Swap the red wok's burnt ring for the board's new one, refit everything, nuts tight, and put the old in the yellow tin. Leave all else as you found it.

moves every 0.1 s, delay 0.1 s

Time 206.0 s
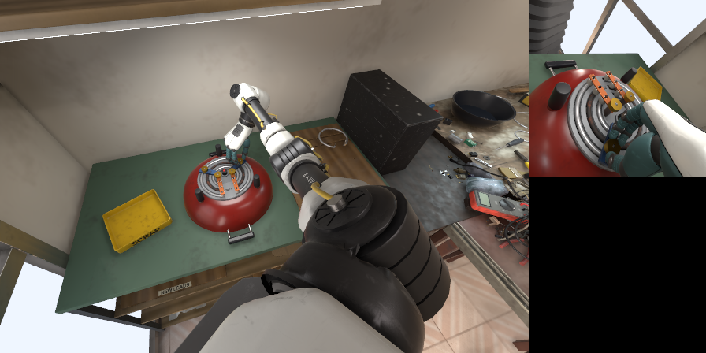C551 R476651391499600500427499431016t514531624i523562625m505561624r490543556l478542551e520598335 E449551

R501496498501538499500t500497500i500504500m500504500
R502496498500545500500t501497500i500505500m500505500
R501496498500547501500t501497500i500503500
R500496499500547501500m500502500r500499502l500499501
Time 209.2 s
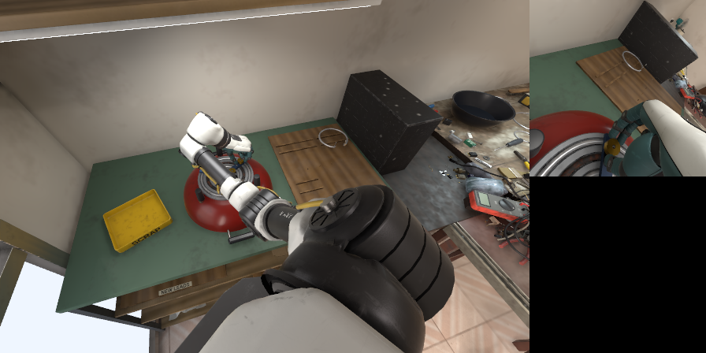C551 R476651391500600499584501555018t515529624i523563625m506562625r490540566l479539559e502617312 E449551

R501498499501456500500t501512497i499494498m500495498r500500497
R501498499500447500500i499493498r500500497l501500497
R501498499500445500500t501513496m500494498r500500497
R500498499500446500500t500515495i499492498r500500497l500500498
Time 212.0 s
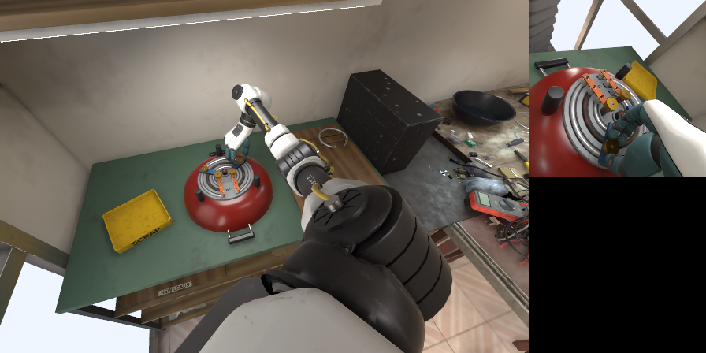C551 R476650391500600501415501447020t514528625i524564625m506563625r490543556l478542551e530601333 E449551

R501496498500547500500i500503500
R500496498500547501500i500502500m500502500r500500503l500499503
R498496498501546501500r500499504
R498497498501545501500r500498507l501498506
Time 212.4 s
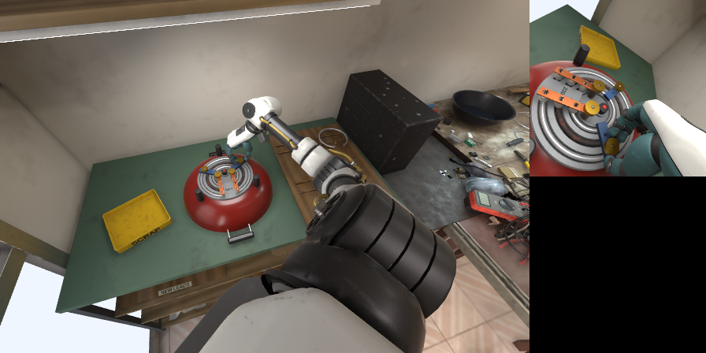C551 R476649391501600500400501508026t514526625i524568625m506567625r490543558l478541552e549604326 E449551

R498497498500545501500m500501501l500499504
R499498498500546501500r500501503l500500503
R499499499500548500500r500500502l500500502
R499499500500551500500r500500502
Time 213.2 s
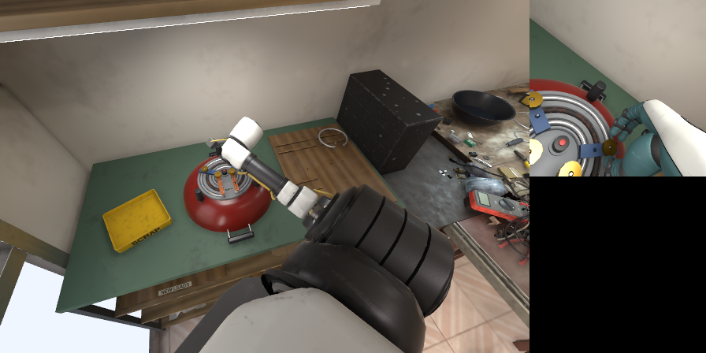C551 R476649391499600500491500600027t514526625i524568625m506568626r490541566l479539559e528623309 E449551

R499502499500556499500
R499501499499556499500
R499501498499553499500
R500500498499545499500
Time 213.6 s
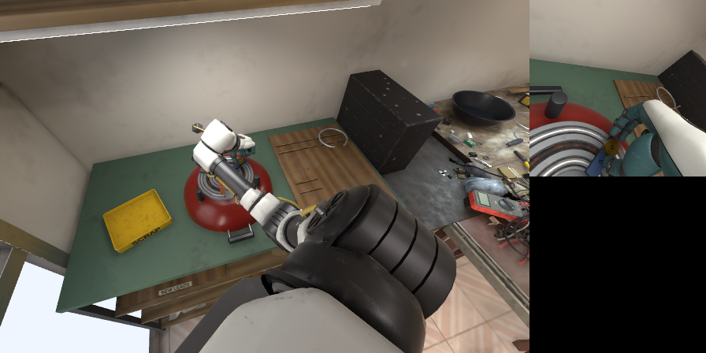C551 R476650391499600500563500577027t514526625i524568625m506568626r490540566l479540559e506620310 E449551

R500500498500533499500
R500499498500517499500
hold
hold
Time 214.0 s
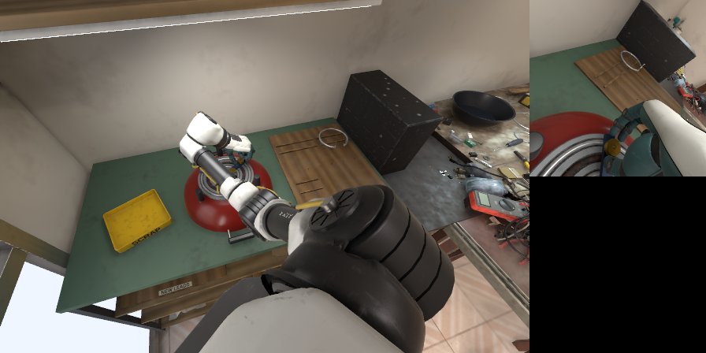C551 R477651391501600500588500547027t514526625i524568625m506568626r490540566l479540559e499616313 E449551

hold
Rt500505500i499497501m500496500
Rt501506500i499496501m500494500
Rt500506500i500495500m500494500
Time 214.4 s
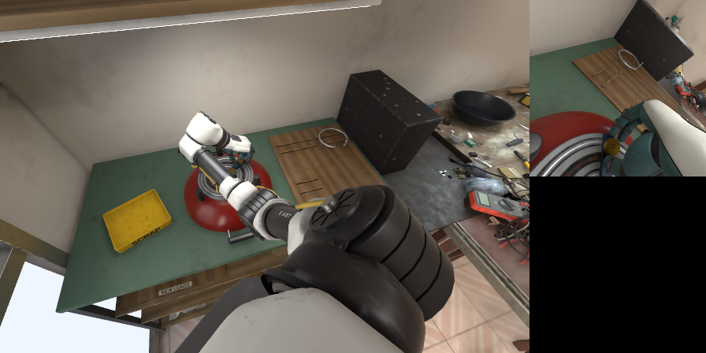C551 R476651391501600500588500548023t515528625i524567626m506566626r490540566l479540559e499616313 E449551

R500498499500499500500t500502499i500498499m500499499
R501498499500498500500t501508497i500496498m500497498r500500499
R501498499500497501500t502514496i499494498m500494497r500500497l500500497
R500498499500492500500t502518495i499492498m500492497
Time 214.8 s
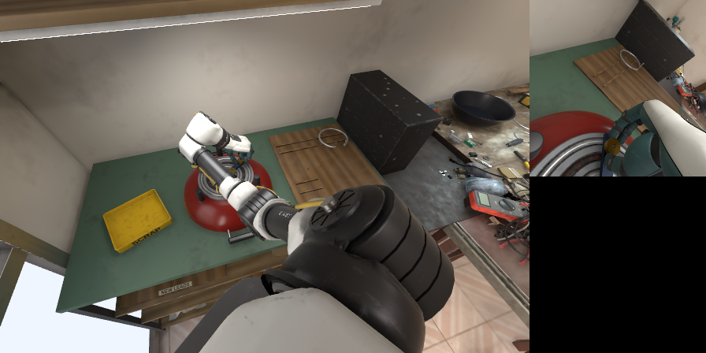C551 R476651391500600500587500549018t515530624i524563625m506563625r490540565l479540559e500616313 E449551

R500497499500485500500t501512497i499495499m500495498r500500497
R501498499500470500500t501513496m500494498r500500497l501501498
R501498499500455501500t500511497m500495498r500500497l501501498
R501498499501447500500t500513496r500500497l500501498
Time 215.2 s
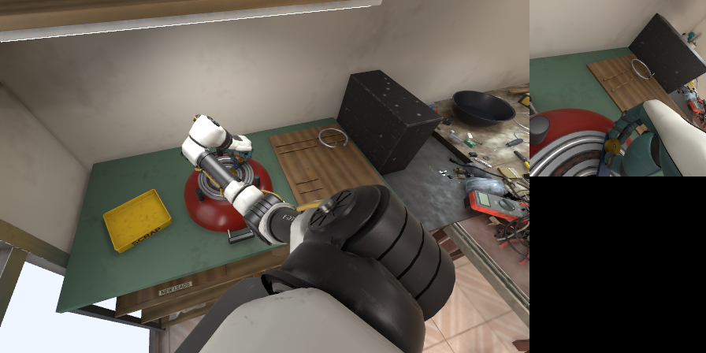C551 R477651391500600499569500573017t515530624i524562625m506563625r490540561l479540555e509621309 E449551

R501498499501445500500t501515496i499495499m500494498r500500497l500500498
R500498499500445500500t501516495i499494498m500493497l500500498
R500498499500445500500t501517494i499493498r500501498l500501498
R500498499500444500500
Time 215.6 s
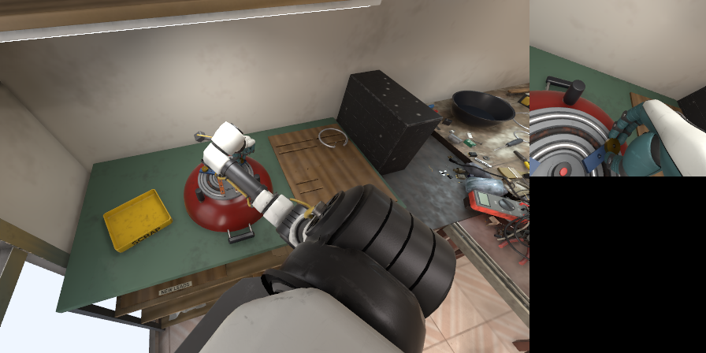C551 R476651391501600500500500600017t516531624i524562625m507563625r491540558l479541553e531623309 E449551

R500498499500445501500t500517494r499501499l500501499
R499498499500447501500
R499498499500450501500r500501499l500500499
R499498499499452501500
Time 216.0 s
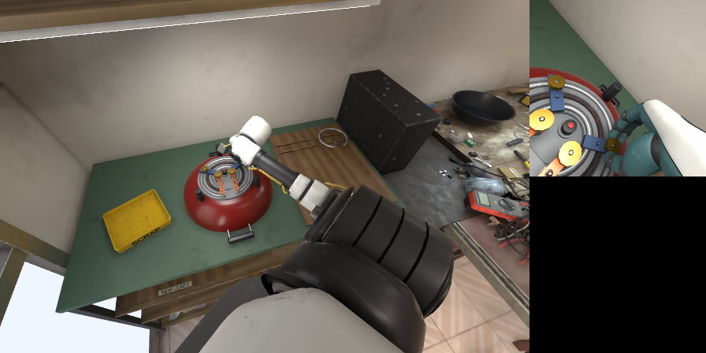C551 R476651391501600501431500573016t516531624i524562625m507563625r490541557l478542551e549612318 E449551

R499498499499454501500
R499498499499455501500t500516495r499502499
R500498499500455500500
R500498499500454500500t500511497i499496499m499495498
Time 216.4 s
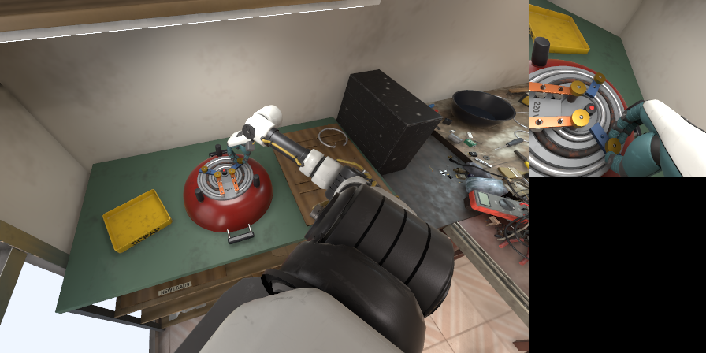C551 R476651391500600500402500518016t515531624i524562625m507563625r490543556l478542551e547605327 E449551

R500498499500452500500
R499498499500450500500
R499498499500453500500t500512497m500494498
R499498498500461500500t500514496i499494498m500493498
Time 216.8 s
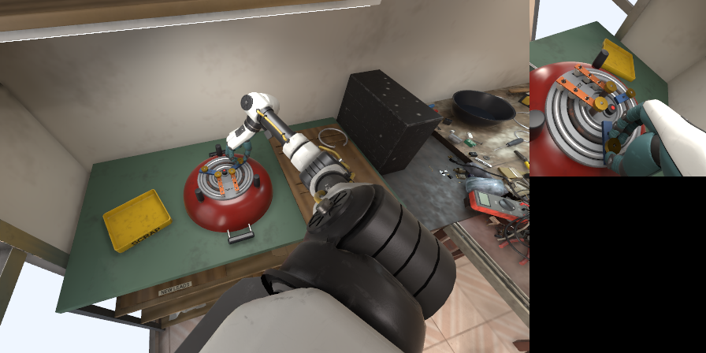C551 R476651391500600500412500453017t515531624i523563625m506563625r490543556l478542551e526600334 E449551

R499498497500476500500t500516495i499493498m500493497
hold
R500498498501497499500
Rt500517494
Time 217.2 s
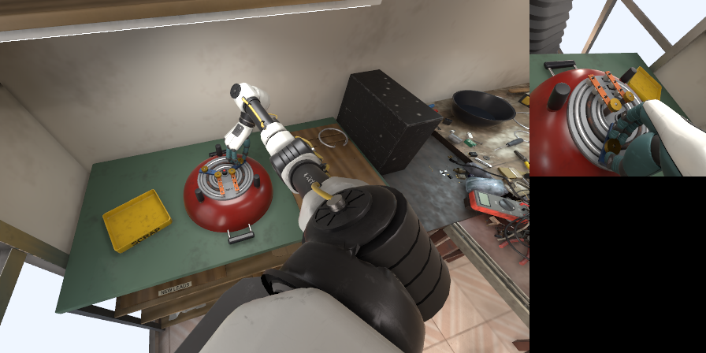C551 R476651391499600499429499430017t515531624i523562625m506562625r490543556l478542551e517596336 E449551

hold
hold
R500497498501505500500t499510498i500496499m500496499
R500496498501511500500t500502500i500499500m500499500
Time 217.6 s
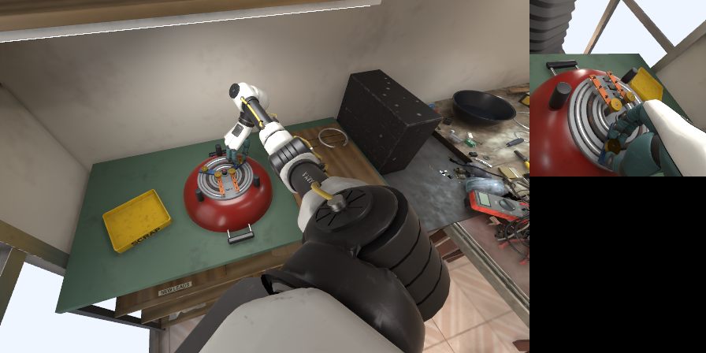C551 R476651391500600500430500429017t515530624i523562625m506562625r490543556l478542551e517597336 E449551

R500496499501525500500t500499500i500502500m500502500
R501496499501538499500t501497500i500504500m500504500
R501496498500545500500t500497500i500504500
R501496498500547501500
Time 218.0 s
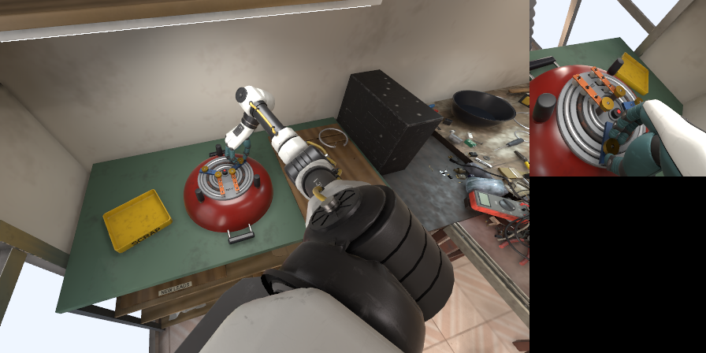C551 R476650391501600501408501461023t515528625i524565625m506566625r490543556l478542551e536603331 E449551

R500496498500547501500m500501500r500499502l500499501
R499496498500546501500i500501500m500501500r500498506l501498505
R499497498501544500500r500499504l500499504
R499498499501545500500i500501500m500501500r501497504l500499503
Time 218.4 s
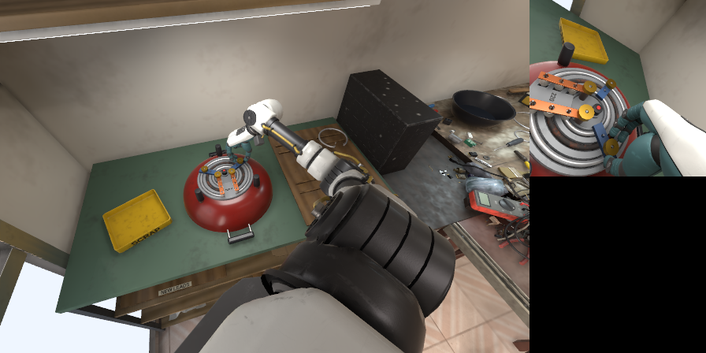C551 R476649391500600500403500524027t515526625i524567625m506567625r490542560l478540554e551605325 E449551

R499498499500546500500r501498504l501498503
R499499499500549500500
R499499499500552500500r500500502l501499502
R499500499500555500500r499500502l500500501
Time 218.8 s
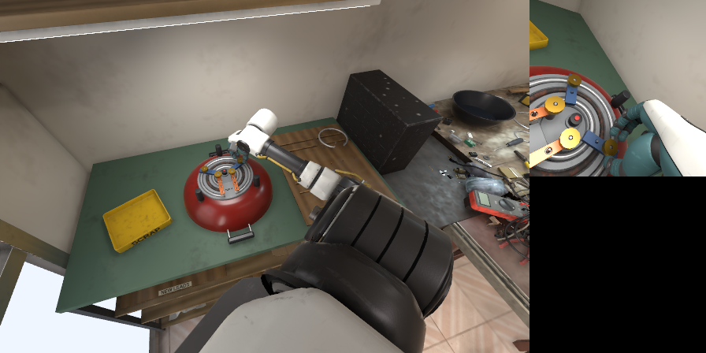C551 R476649391500600500438500578027t515526625i524568625m506568625r491539564l479538557e546616315 E449551

R499500499500556499500l500501501
R499501499500557499500r500501501
R499501499500557499500r500501501l500501501
R499502499500556499500
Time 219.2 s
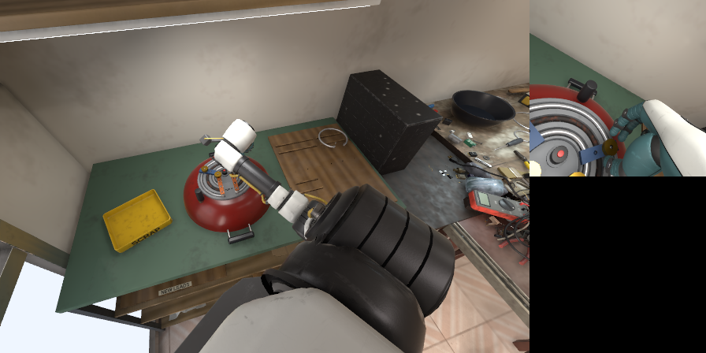C551 R476649391499600500511500599027t515526625i524568625m506568625r490540566l479539559e522624308 E449551

R499502499499556499500
R500501498499553499500
R500500498499546499500
R500500498499533499500
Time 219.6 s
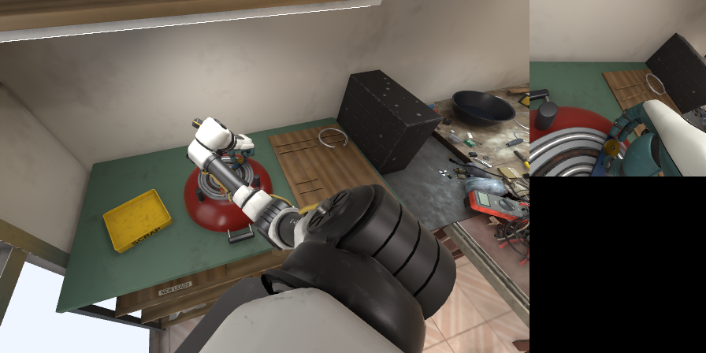C551 R477650391499600500576500566027t515526625i524568625m506568625r490540566l478539559e503618311 E449551

R500499498499517499500
hold
hold
hold
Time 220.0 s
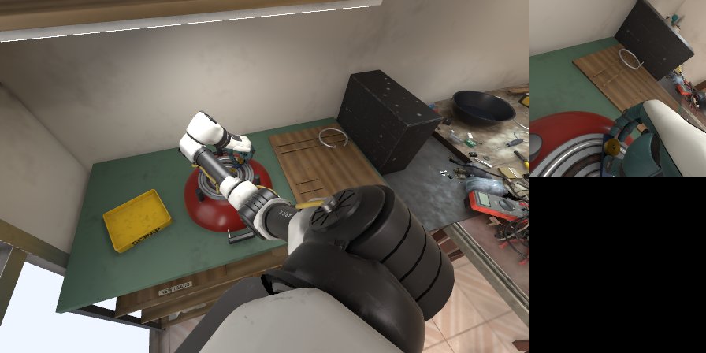C551 R477651391500600499588500547027t515526625i524568625m506568625r490540566l478539559e499615313 E449551

Rt500505500i500496500m500497500
Rt500506500i500495500m500495500
Rt500506500i500495500
R500498499501499500500t500500499i500495500m500495500
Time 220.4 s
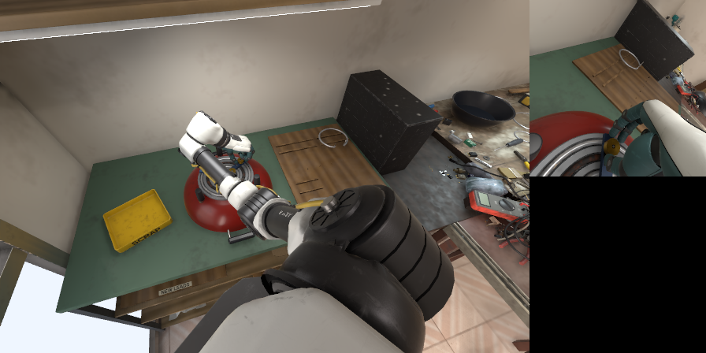C551 R476650391500600499588500548020t515529625i524564626m506564625r490540566l478539559e499615313 E449551

R500498499501498500500t500504499i499498500m500499500
R500498498500496500500t501512497i499496499m500497499r500500498l500500499
R500498498500492500500t502518495i499494497m500495497r500500497l501500497
R500498499500485500500t502519494i499492497m500493497r500500497
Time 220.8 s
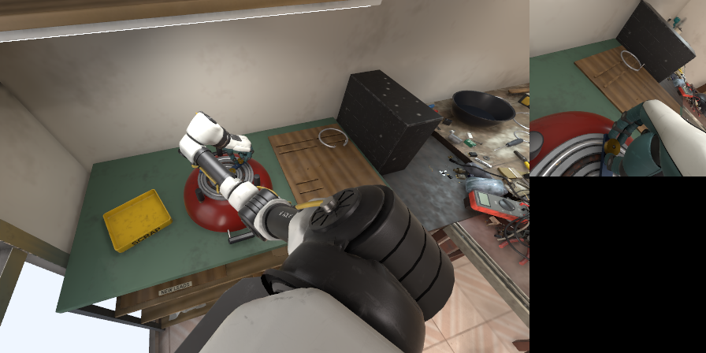C551 R476650391500600500586500551017t515531625i524563626m506563625r490540565l478539559e500617312 E449551

R501498499500470500500i499491497m500492497r500500497l501501497
R501498499500456500500r500500497
R501498499500447500500r500500497l500500498
R501498499500445500500r500500497l500500498
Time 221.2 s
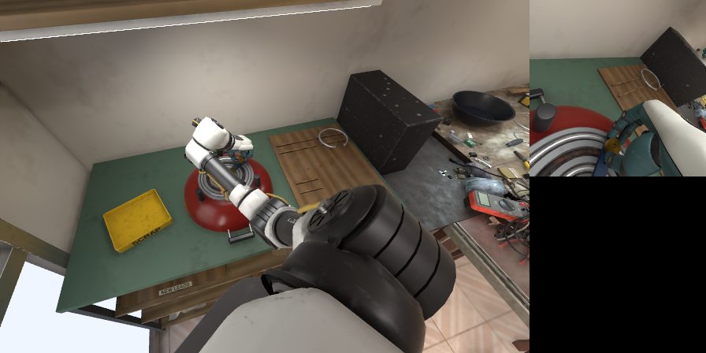C551 R477651391501600499554500584016t515532624i524562625m506562625r490540561l479540555e514623308 E449551

R500498499500444501500
R500498499500445501500r500501497l500501498
R500498499501445501500
R499498499500445500500
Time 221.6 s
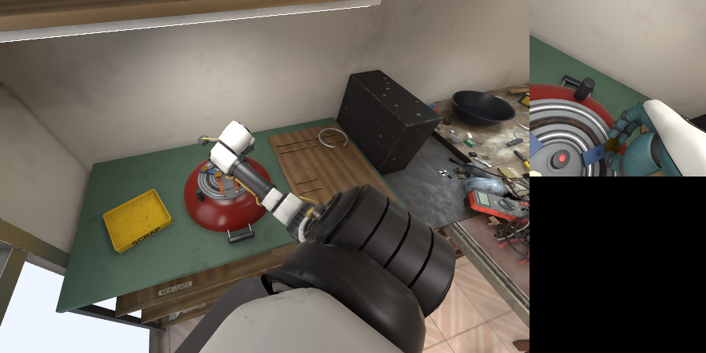C551 R476651391501600500481501598016t516532624i525562625m506562625r490541558l479541552e537621311 E449551

R499498499500447500500r500501499l500501499
R499498499500449501500
R499498499499452501500
R499498499499454501500t500517495r499501499
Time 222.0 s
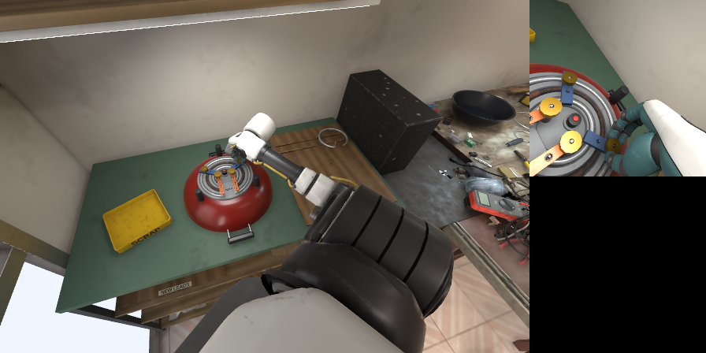C551 R476650391501600501420500560015t516532624i525562625m506562625r490542557l478542551e551609321 E449551

R499498499500456501500
R499498499500455500500
R500498499500454500500
R499498499500452500500t501516495i498492498m500493497
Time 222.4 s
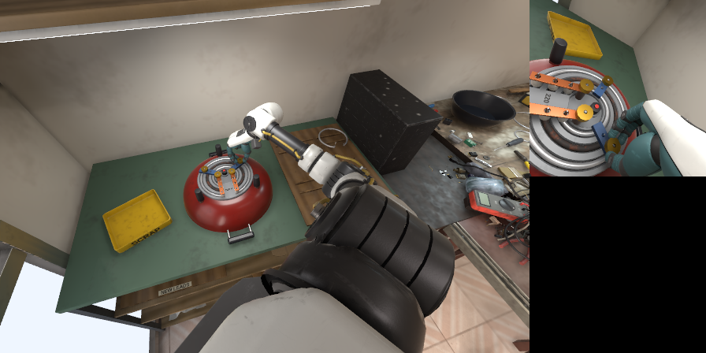C551 R476650391501600501400501501015t515532624i525562625m506562625r490542556l478542551e543604329 E449551

R500499499500451500500t501517494m500492496
R499498498500455500500t501515495m500493497
R499498498500461500500t501517495i498491497m500492497
R499498497500475500500
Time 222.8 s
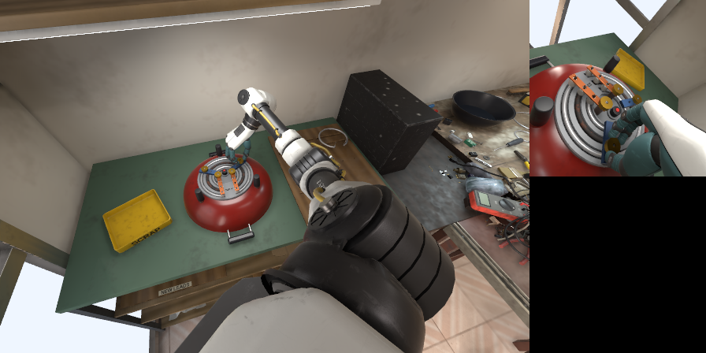C551 R476650391500600500419500441016t515532624i524563625m506562625r489542556l478542551e521599335 E449551

hold
Rt500518494m500494497
hold
R500498498500500499500
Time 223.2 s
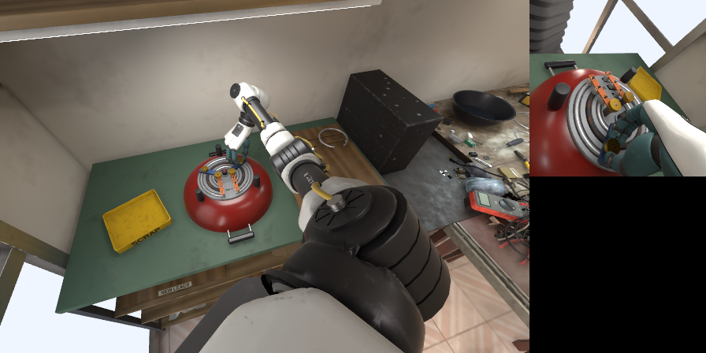C551 R476650391499600500429499429016t515531625i524562625m506562625r489542556l478542551e517597336 E449551

R500498498
hold
hold
R500497498501504500500t500511497i499495499m500496499
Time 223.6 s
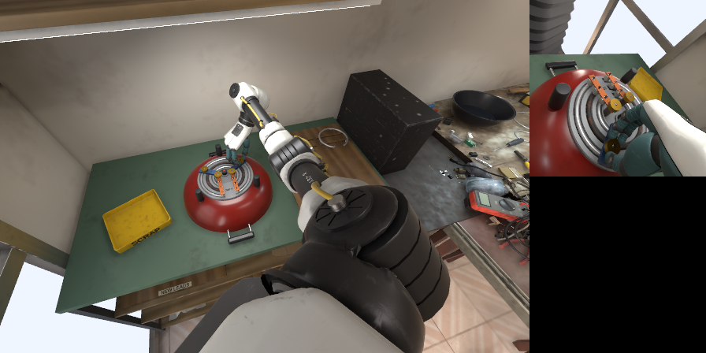C551 R476650391500600499430499429016t515531625i524562625m506562625r489542556l478542551e516596336 E449551

R500497498501511500500t500502500i500499500m500499500
R500496498501525499500t500498500i500502500m500502500
R501496499501538499500t500497500i500504500m500504500
R501496498501545500500t501495500i500505500m500506500r500499501l500499501
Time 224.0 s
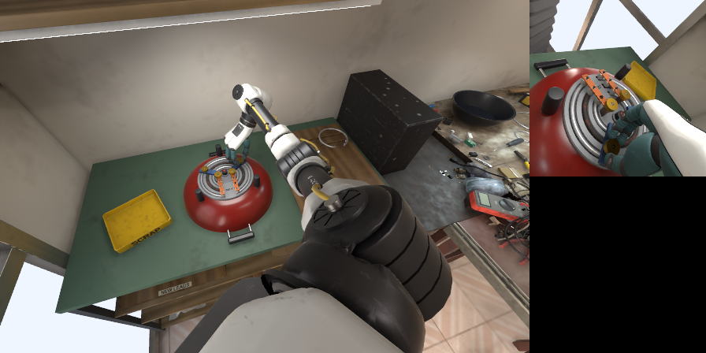C551 R476650391501600500415501447020t514529625i524564625m506563625r489542556l478542551e530601333 E449551

R501496498500547501500t501496499i500504500m500504500r500499504l500500503
R500496498500547501500l501498505
R499497499501546501500t500500499r500499507l500499503
R499497498501544501500l501498503
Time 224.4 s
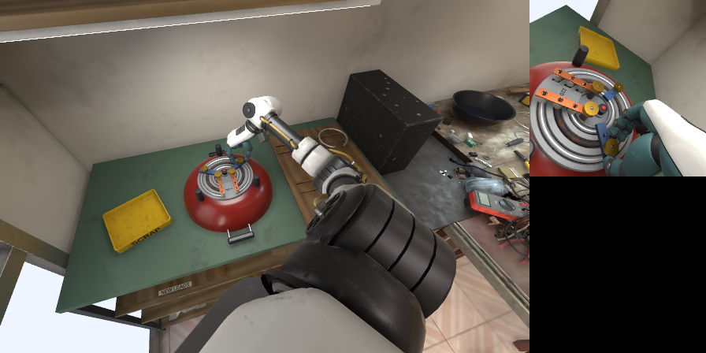C551 R476649391501600500400501509028t515525624i524568625m506568625r490541560l478540555e549604326 E449551

R499497498500545500500r500499504l501499503
R499498498500546500500
R499499499500548500500r500500501l500500502
R499499500500551500500
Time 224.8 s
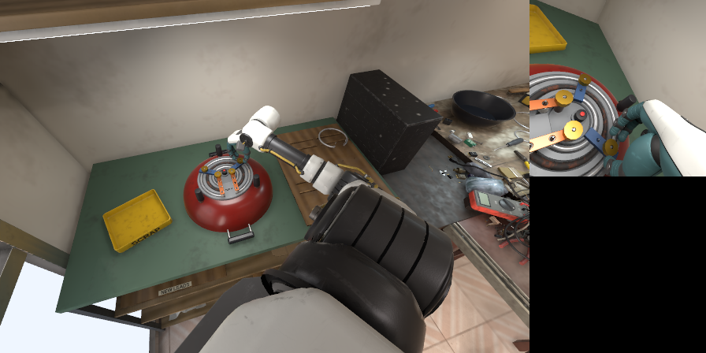C551 R476648391500600500425500566028t515525624i524568625m506568625r490540565l479539558e550612318 E449551

R499500500500555500500
R499500499500557499500
R499501499500557499500t500500501
R499501499500556499500
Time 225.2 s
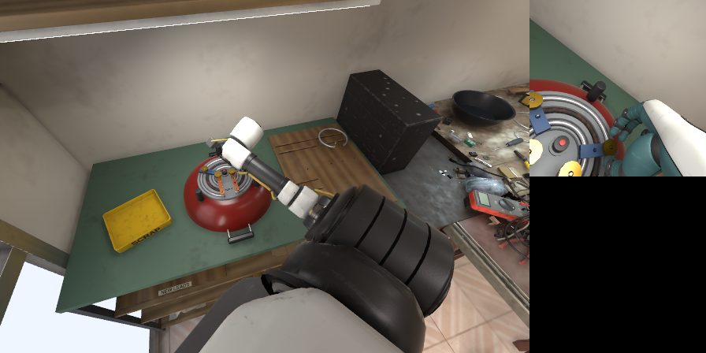C551 R476648391499600500491500600028t515525624i524568625m506568625r490540566l478539559e528623309 E449551

R499502498500556499500
R499502498499556499500
R499501498499553499500
R500500498499546499500
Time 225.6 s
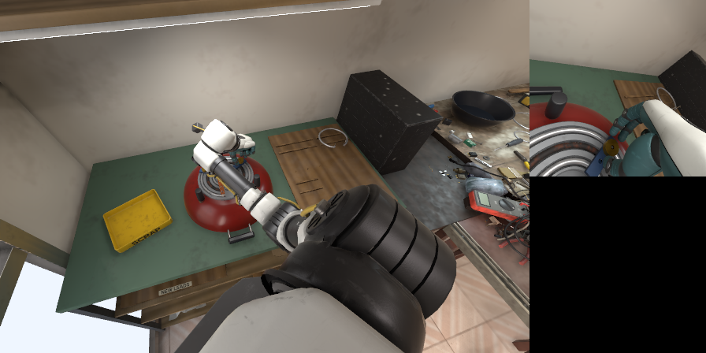C551 R476650391499600500563500578028t515525625i524568625m506568625r490540566l478539559e506620310 E449551

R500500498499533499500
R500499498499517499500
hold
hold
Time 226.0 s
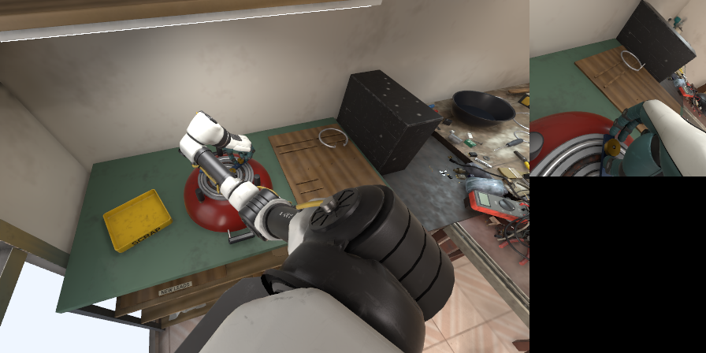C551 R477650391500600500588500547028t515525625i524568625m506568625r490540566l478539559e499615313 E449551

hold
Rt500505500i499496500m500497500
Rt500506500i499495500m500496500
R500499499t500506500i500495500m500496501
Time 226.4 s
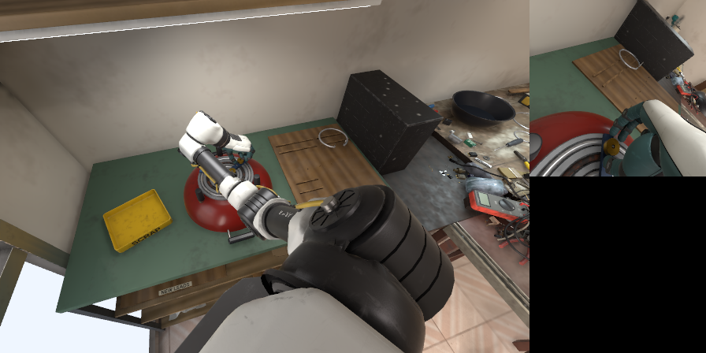C551 R476650391500600499588500548024t515528625i524566626m506566625r490540566l478539559e499615313 E449551

R500499499500499500500t500501499i500495500m500496500
R500498499500498500500i500499500m500495500
R501498499500497500500t501508498i499497499m500498499
R500498498501492500500t501516496i499494498m500496498r500500497l501501498
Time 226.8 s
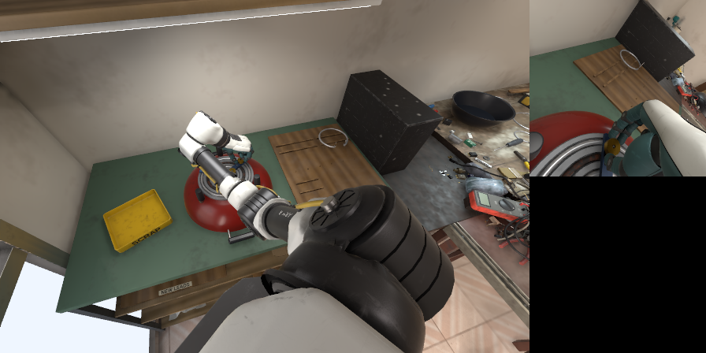C551 R476650391500600499587500549019t515528624i524563626m506562626r490540566l478539559e499616313 E449551

R500498498501485500500t502520494i499492497m500495497
R500498499500470500500m500494497r500500497l501501497
R501498499500455500500i499490497r500500497
R501498499500447500500l500500498
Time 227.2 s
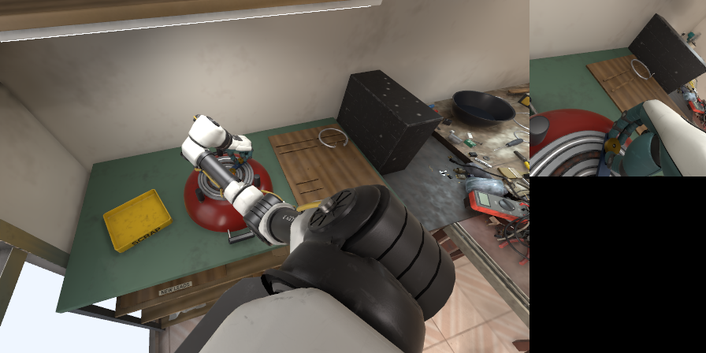C551 R477650391500600499568500573016t515531624i524563625m506562625r490540562l479540556e509621309 E449551

R501498499500446500500r500500497l500500498
R500498500500446501500
R500498500500445501500t501517495r500501497l500501498
R500498499500444501500
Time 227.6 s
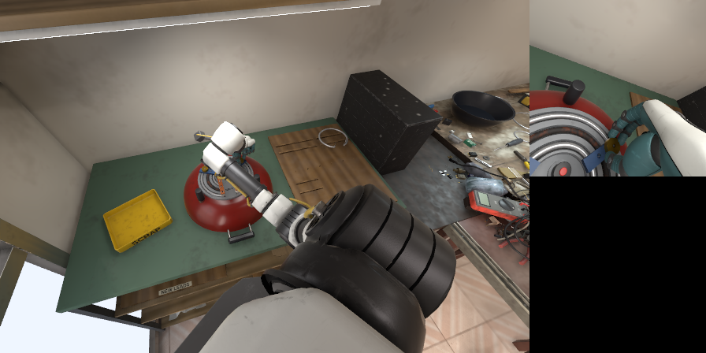C551 R476650391501600499500501600016t516531624i524563625m506562625r490540559l478540554e531623309 E449551

R499498499500445500500r500501498l500501498
R499498499500447500500
R499498499500449501500
R499498499499452501500r500501499l500500499
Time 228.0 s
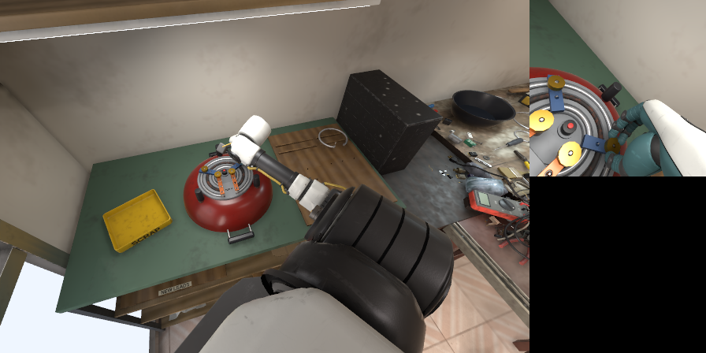C551 R476650391502600500431501573016t516532624i525563625m506562625r490541557l478542552e549612318 E449551

R499498499499455501500
R499498499500455501500
R499498499500455501500
R499498499500455500500
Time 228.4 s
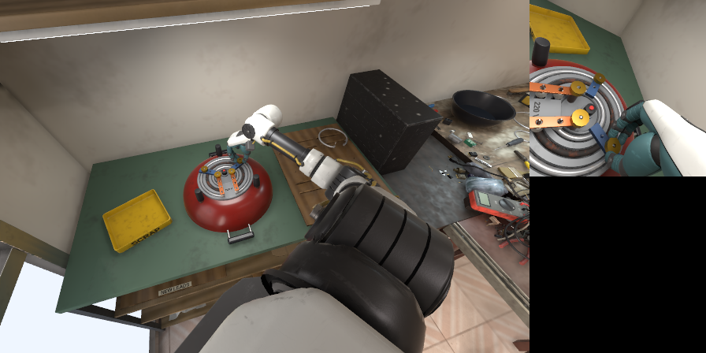C551 R476650391500600501401500517016t515532624i525563625m506562625r490542556l478542551e547604327 E449551

R499498499500452500500
R499498499500450500500
R499498498500453500500
R499498498500461500500
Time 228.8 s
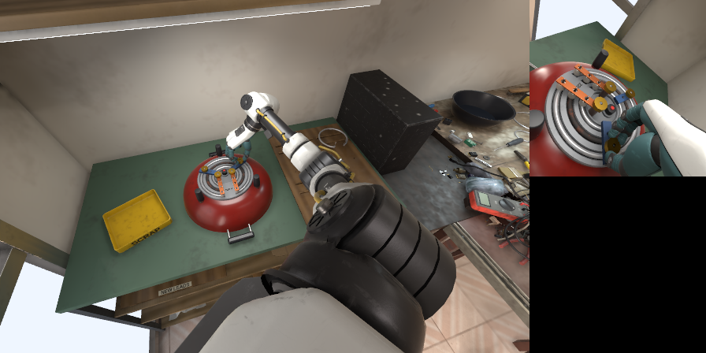C551 R476650391500600501412500453016t516532624i525563625m506562625r490542556l478541551e526600334 E449551

R500498497500476500500
R500498497500489499500
hold
hold
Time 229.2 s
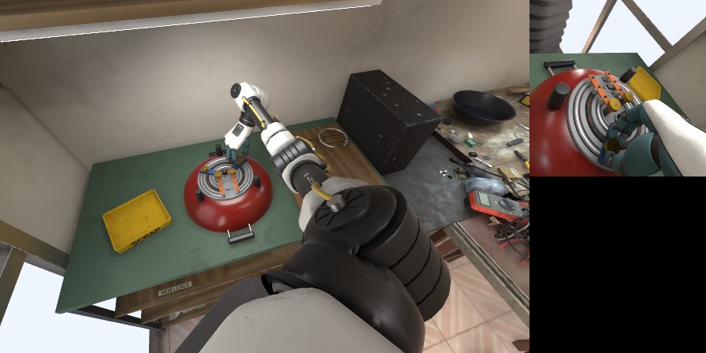C551 R476650391499600500430499429016t516531624i525563625m506562625r490542556l478541551e517596336 E449551

R500497498501505500500t500515495i498491497m500496498r500501499
R500496498501511500500t500506498i499496499m500498499
R501496498500525499500t500499500i500501500m500501500r500499500
R501496498500538499500t501498500i500503500m500503500r500499501
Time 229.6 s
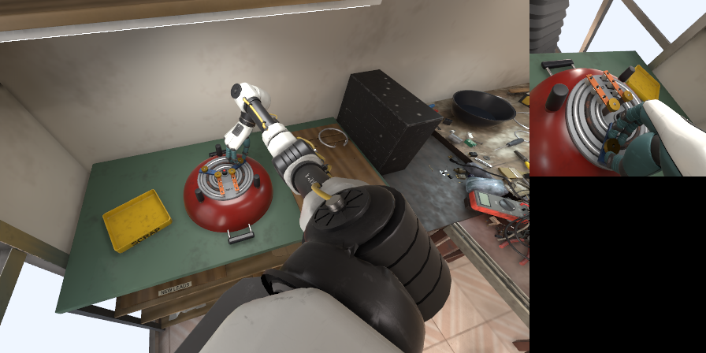C551 R476650391499600500425500434017t516531624i525563625m506562625r490543556l478542551e520598335 E449551

R501496498500545500500t501496500i500505500m500505500
R501496498500547500500t501496500i500505500m500505500r500499502l501499503
R500496498500546501500t499497500i499503500r500499506
R499497498501546501500r500499505l501498504
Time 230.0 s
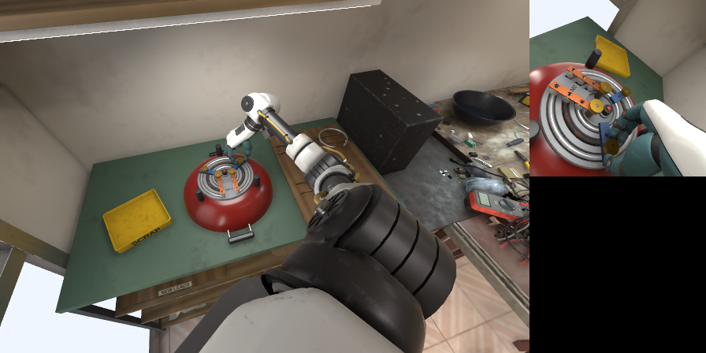C551 R476649391501600500400501493027t516526625i525568626m506567625r490541558l478541553e545603328 E449551

R499497498501545501500l500499505
R499497498501545500500r500500502l500500503
R499498499500546500500r500500502l500500503
R499499499500548500500r500500502
